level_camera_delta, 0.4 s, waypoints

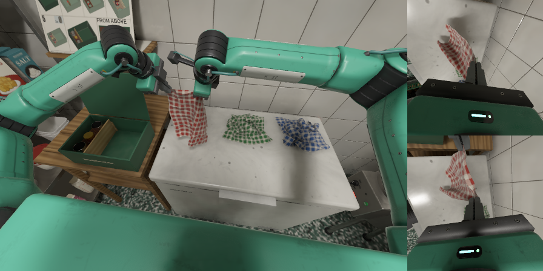R -16 331 460, -16 85 51, 13 -49 86, 2. L -131 329 474, 32 84 43, 15 -50 85, 2. Base. Head 9 52. Camera 654, 0 79 62, 100 0 0

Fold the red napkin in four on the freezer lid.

R500500501501499500502 L499500501500499500502 B500500500
